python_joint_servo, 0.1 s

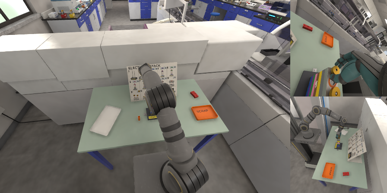R joints -23 42 -22 74 -15 88 128, 503 -22 208, 1 0 -100, -52 -86 0, 27, tips 13 19 104, 20 59 105, 6 59 105. Torso joints 591. Base. Head -8 48. Camera 18 149 762, 66 -9 -74, -14 -99 0
arm.servo_j([-0.407, 0.727, -0.391, 1.295, -0.267, 1.541, 2.237])
arm.gripper.move(0.027)
arm.move_thumb(0.013, 0.019, 0.104)
arm.move_index(0.020, 0.059, 0.105)
arm.move_middle(0.006, 0.059, 0.105)
torso.move(0.591)
base.move(0.000, 0.000, 0.000)
head.move(-0.138, 0.838)

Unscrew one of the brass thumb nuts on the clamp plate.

arm.servo_j([-0.271, 0.940, -0.420, 0.944, 0.025, 1.883, 2.609])
arm.move_thumb(0.013, 0.020, 0.104)
